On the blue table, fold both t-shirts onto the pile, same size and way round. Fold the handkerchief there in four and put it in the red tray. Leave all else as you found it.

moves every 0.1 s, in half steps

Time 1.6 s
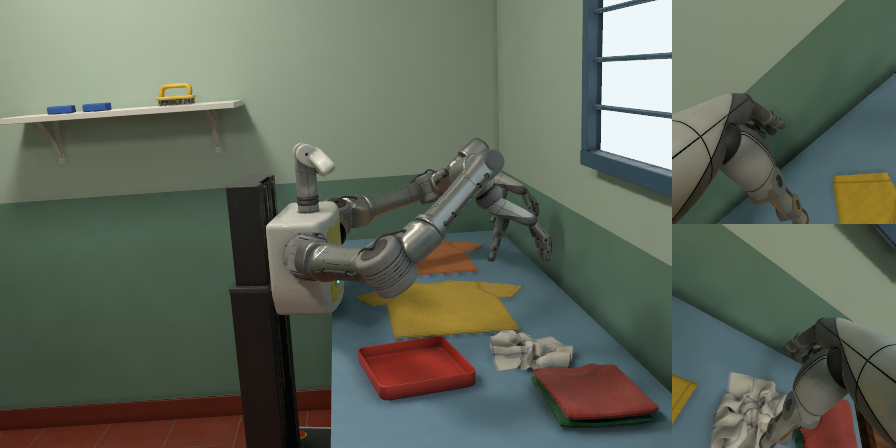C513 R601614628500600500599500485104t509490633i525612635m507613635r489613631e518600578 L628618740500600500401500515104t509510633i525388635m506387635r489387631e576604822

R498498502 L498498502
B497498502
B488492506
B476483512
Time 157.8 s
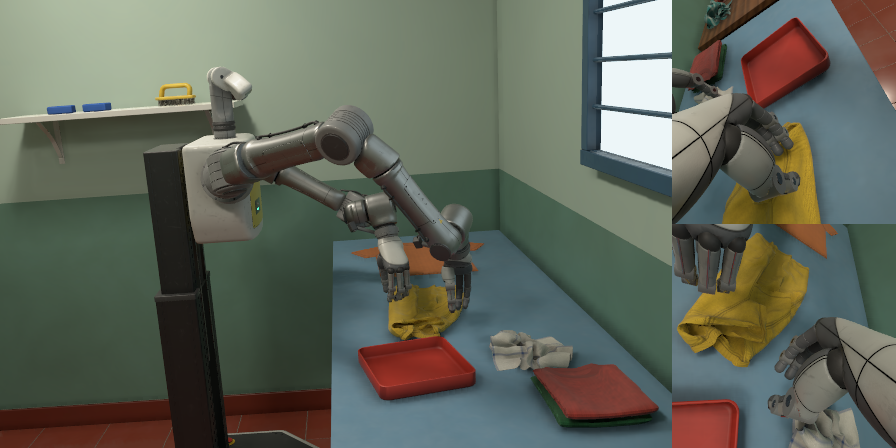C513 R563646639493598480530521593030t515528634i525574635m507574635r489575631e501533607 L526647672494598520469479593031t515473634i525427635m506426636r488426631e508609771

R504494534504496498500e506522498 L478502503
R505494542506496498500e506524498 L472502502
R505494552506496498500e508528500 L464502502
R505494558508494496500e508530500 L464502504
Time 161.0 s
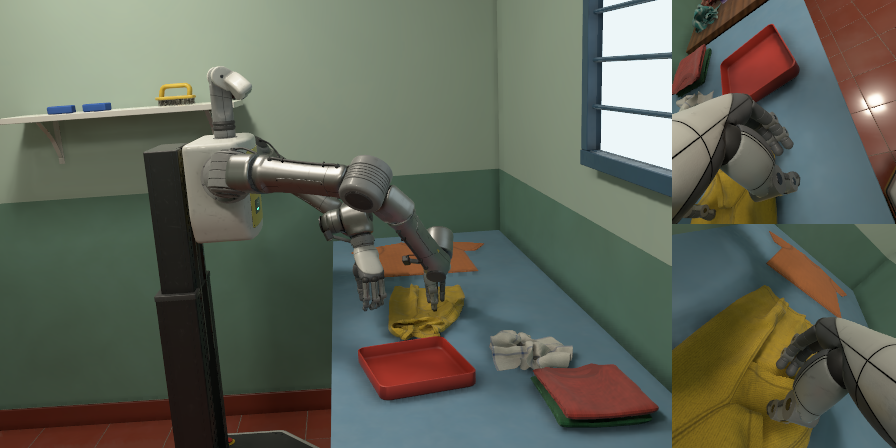C513 R558664693500600504510496599041t514522634i525580635m507580635r489580631e511563616 L509652672494598520470479593031t515473634i525427635m506426636r488426631e504616772

R498516504500500498500
R500510502
hold
Rt500502500i500499500m500498500r500498500
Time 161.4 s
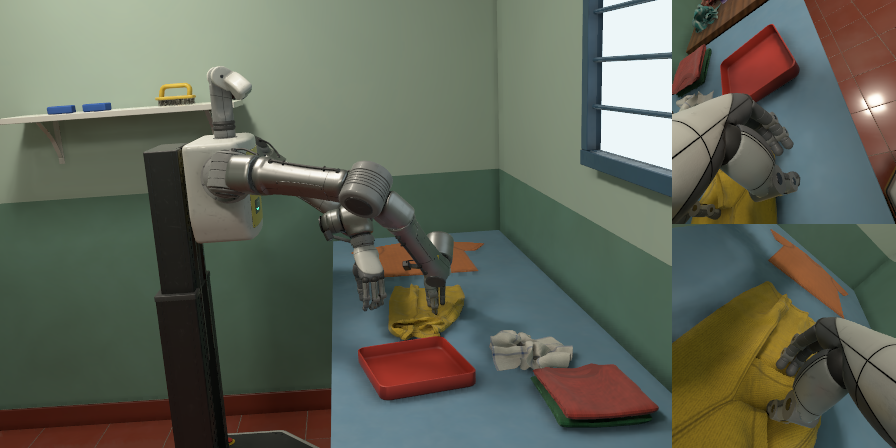C513 R558667693501600504510496599041t514522634i525580635m507580635r489580631e511565617 L509652672494598520470479593031t515473634i525427635m506426636r488426631e504616772

R496498502t501504500m500499500r500496500
R496498500t501509499i500497500m500498500r500494500
R496498498t501515497i499493499m500497499
R498498498t501518496i499491499m500495499r500497500
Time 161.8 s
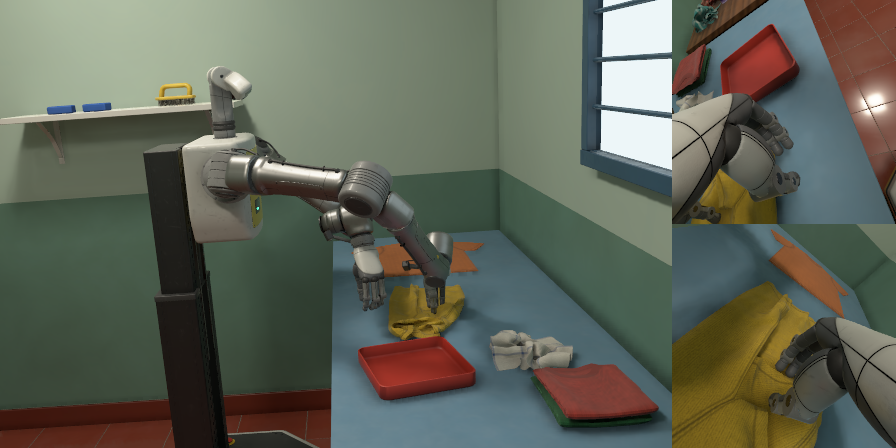C513 R558667693501600504510496599026t516533633i525575635m507577635r489575631e511565616 L509652672494598520470479593031t515473634i525427635m506426636r488426631e504616772

R498498498t501514496i499492498m500495498r500497500
R498498498t500509498i500494499m500495500r500497500
R496498498t499505499i500496499m500496500r500496500
R496498498t499503500i500497500m500497500
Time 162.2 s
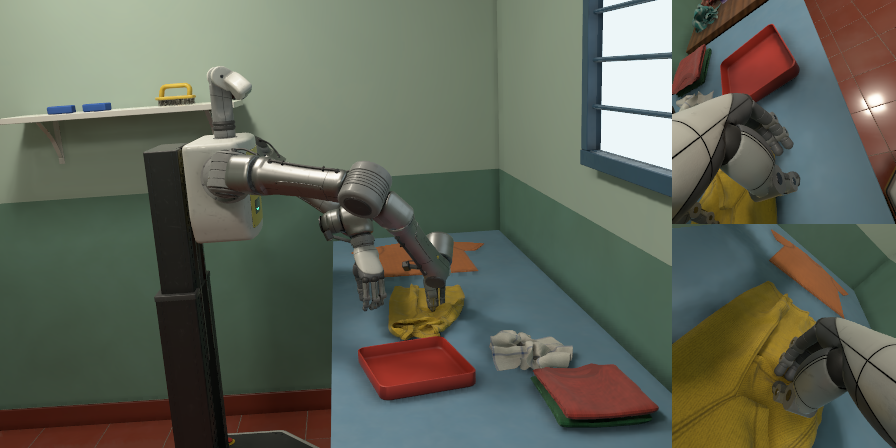C513 R558667692501600504510496599008t518545630i524567633m507571634r489571631e511565616 L509652672494598520470479593031t515473634i525427635m506426636r488426631e504616772

R498498498t499504499i500497499m500496499r500496500
R498498498t499504499i500496500
R498498498t499504499m500497500r500497500
R498498498t499503499m500498500r500498500
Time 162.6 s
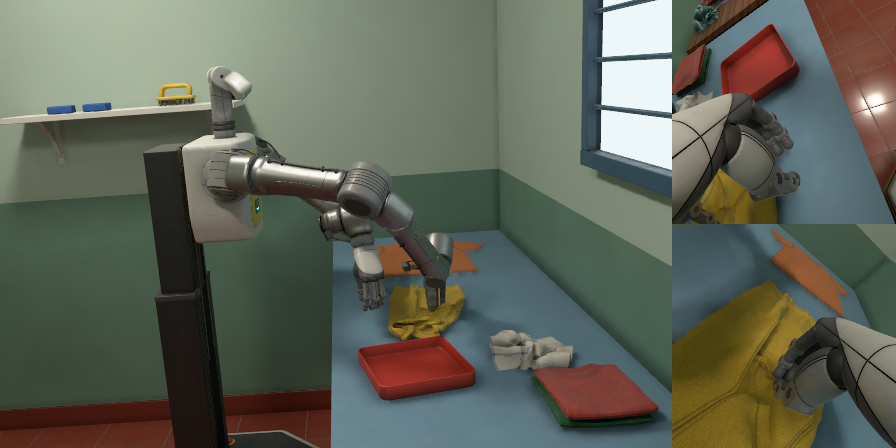C513 R558667691501600504510496599001t519548630i524563633m507567634r489567631e510565615 L509652672494598520470479593031t515473634i525427635m506426636r488426631e504616772

R498498498t499503499i500498499m500497500r500497500
R498498498t499502500i500497500
R496498498t499502500r500498500
R496498498t499502500m500498500r500498500
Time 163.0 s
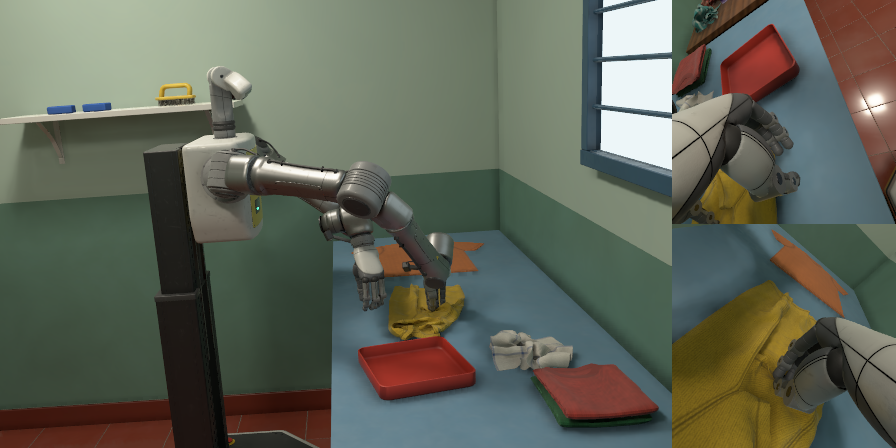C513 R558667691501600504510496599000t519549630i524562634m507565633r489565631e510565615 L509652672494598520470479593031t515473634i525427635m506426636r488426631e504616772

R498498498t499504499i499497499m500497500r500497500
R498498498t499504499
Rt499504499i500496499r500498500
Rt499504499i500496499m500498500r500498500
Rt499504499i500495499
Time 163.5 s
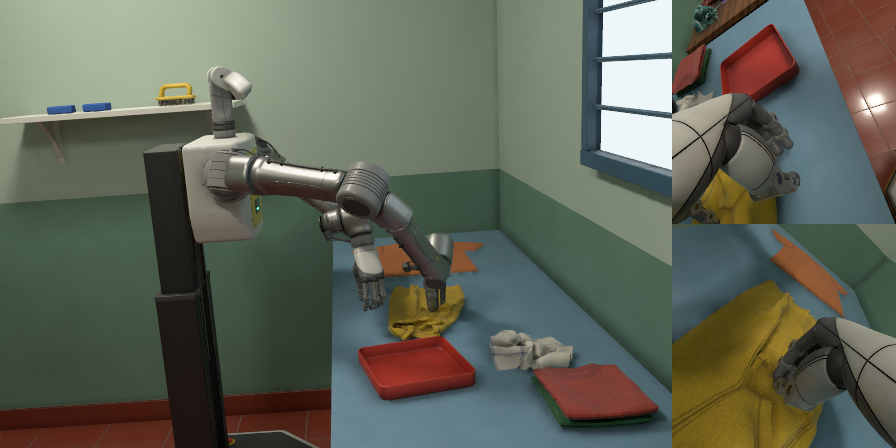C513 R558667690501600504510496599000t519550630i524562634m507562634r489562632e510565614 L509652672494598520470479593031t515473634i525427635m506426636r488426631e504616772

Rt499505499
Rt499505498m500498499r500499500
Rt500506498i499494498m500498500r500498500
Rt500506498
Rt500506498
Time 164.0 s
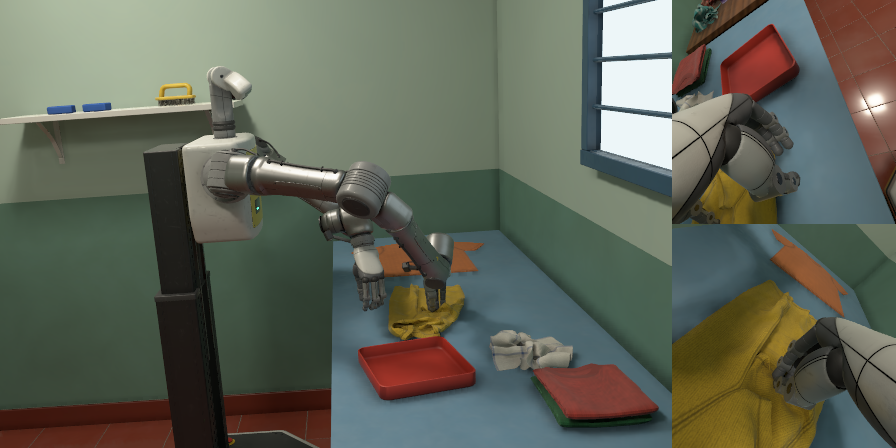C513 R558667690501600504510496599000t519551631i524561635m507559634r489559632e510565614 L509652672494598520470479593031t515473634i525427635m506426636r488426631e504616772

Rt500506498i499493498m500498500r500499500
Rt500506498r500499500
Rt500507497
R500496502t500507497i499492497m500498499r500498500
R500494502t500508497
R502490502t500507497
R504486502t500507497
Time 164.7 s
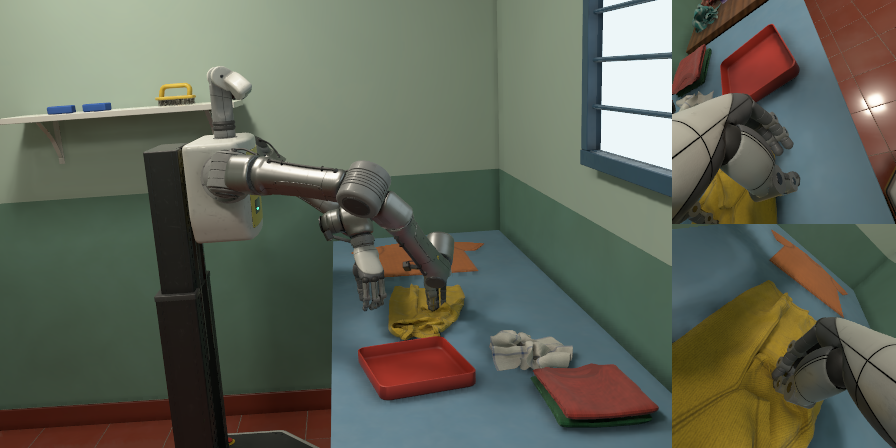C513 R558666690501600504510496599000t519551631i525561635m507558634r489557632e510565614 L509652672494598520470479593031t515473634i525427635m506426636r488426631e504616772

R506484504t500507497
R506482504t500507497
R506482504t500507497
R504484502t500507497
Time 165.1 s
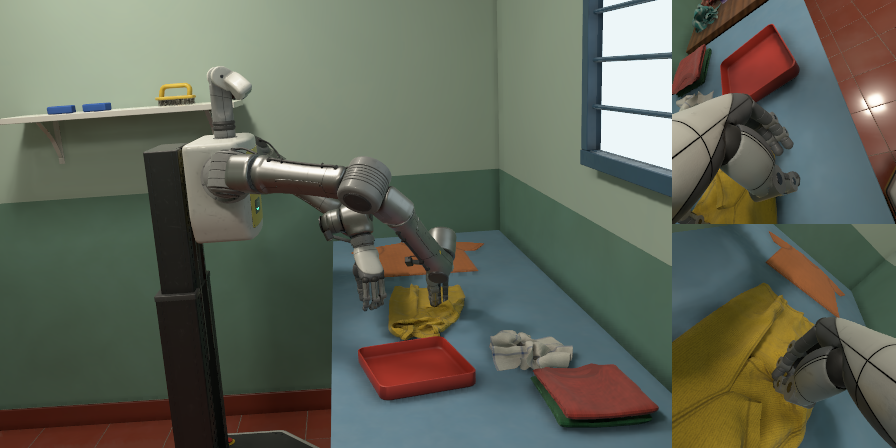C513 R560663691501600504510496599000t519551631i525561635m507558634r489557632e510562615 L509652672494598520470479593031t515473634i525427635m506426636r488426631e504616772

R502488502500500502500t500507497
R502490502t500507497
Rt500507497
Rt499493503i500500501m500500502r500497500
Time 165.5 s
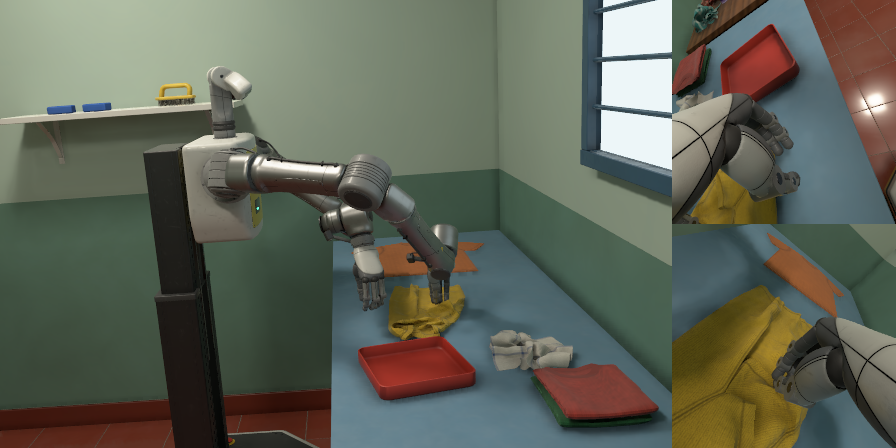C513 R561661691500600504510496599000t519551631i525561635m507558634r489557632e511561615 L509652672494598520470479593031t515473634i525427635m506426636r488426631e504616772

Rt499495504i500497501m500498502r500495500
Rt499496503m500497501
Rt500501501i500494500m500495500
Rt501504500i500494500m500494500
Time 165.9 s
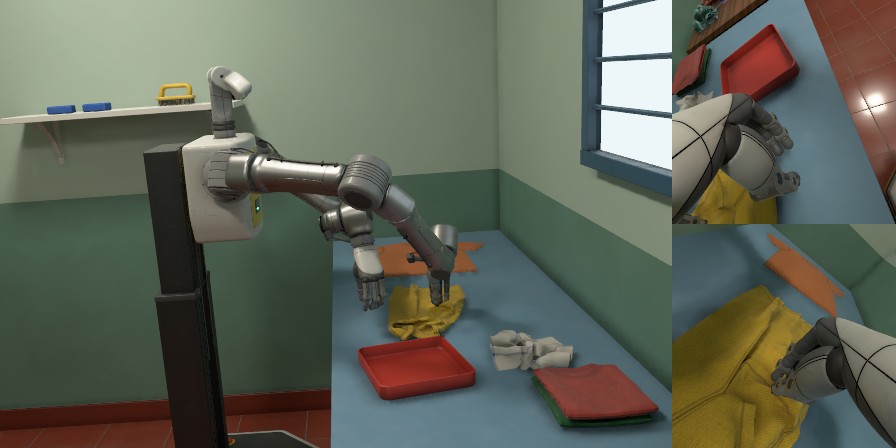C513 R561661691500600504510496599000t518546635i525559636m507556636r489552632e511561616 L509652672494598520470479593031t515473634i525427635m506426636r488426631e504616772

Ri500493499
Rt501504499i499496499m500498499
Rt500503498i499499499m500500499r500502500
Rt499493500i501510501m500511501r500510501
